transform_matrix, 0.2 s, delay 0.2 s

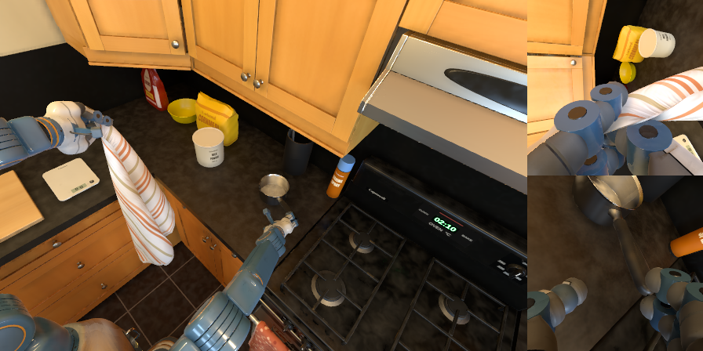R 769 -42 1030, 73 31 -61, 67 -52 53, 49, tips 0 -36 115, 15 36 118, -15 35 117. L 416 307 1483, 78 45 -42, -28 -36 -89, 0, tips 0 -3 112, 24 1 114, -24 3 113. Camera 296 -293 1870, 53 41 -74, 67 -74 8
right matrix: 0.150 0.669 0.728 0.769 0.797 -0.518 0.312 -0.042 0.585 0.533 -0.611 1.030; gripper: 0.049; thumb: 0.000 -0.036 0.115; index: 0.015 0.036 0.118; middle: -0.015 0.035 0.117
left matrix: 0.557 -0.276 0.784 0.416 -0.816 -0.358 0.453 0.307 0.156 -0.892 -0.425 1.483; gripper: 0.000; thumb: 0.000 -0.003 0.112; index: 0.024 0.001 0.114; middle: -0.024 0.003 0.113

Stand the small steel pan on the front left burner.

right matrix: -0.047 0.592 0.804 0.772 0.907 -0.312 0.284 -0.052 0.419 0.743 -0.522 1.022; thumb: 0.000 -0.036 0.116; index: 0.015 0.035 0.117; middle: -0.015 0.035 0.118
left matrix: 0.557 -0.276 0.783 0.416 -0.816 -0.359 0.453 0.308 0.156 -0.892 -0.425 1.483; thumb: 0.000 -0.014 0.102; index: 0.016 0.011 0.108; middle: -0.016 0.011 0.108
